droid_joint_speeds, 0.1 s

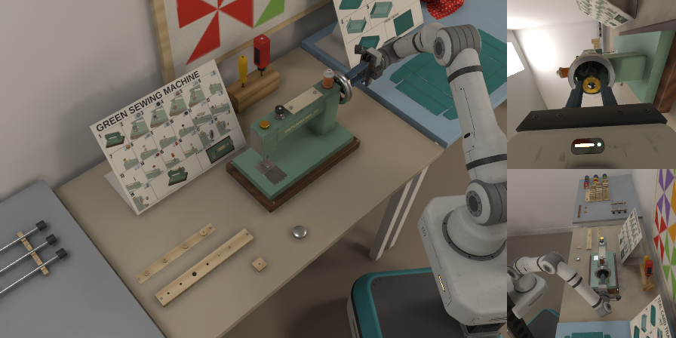R joints 84 56 80 68 110 -50, 313 -503 976, 81 58 0, 0 1 -100, 32. Torso joints 458. Base. Camera 722 653 2079, -6 -61 -79, -100 10 0

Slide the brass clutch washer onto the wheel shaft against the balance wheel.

[-0.03, -0.02, 0.04, 0.01, -0.03, -0.02, 1.00, 0.000, 0.000, 0.000, 0.00]
